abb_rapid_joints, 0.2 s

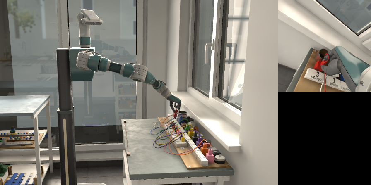R joints 78 10 -110 63 43 -49 87, 693 32 873, 8 6 -100, 99 -10 7, 1, tips 13 37 123, 16 61 126, 7 45 63, -10 44 56, -22 42 51. Torso joints 768. Base. Camera 183 -1980 1434, 11 97 -20, 99 -12 1
MoveAbsJ [78.1,10.4,-109.7,62.7,43.4,-49.4,87.4], vmax, fine, tool0;
g_MoveTo 1.2;
Set_thumb [12.8,37.0,123.0];
Set_index [15.8,61.4,125.8];
Set_middle [6.6,45.1,62.9];
Set_ring [-9.8,43.5,55.9];
Set_little [-22.2,41.7,51.2];
Set_torso [767.6];
Set_base [0.0,0.0,0.0];

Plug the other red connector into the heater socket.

MoveAbsJ [77.1,8.6,-111.0,60.9,43.7,-51.9,92.2], vmax, fine, tool0;
g_MoveTo 0.0;
Set_thumb [20.8,75.0,103.0];
Set_index [24.8,19.3,101.8];
Set_middle [6.5,45.2,63.4];
Set_ring [-9.8,43.6,55.6];
Set_little [-21.9,41.7,51.3];
Set_torso [765.9];
Set_base [0.0,-0.1,0.0];
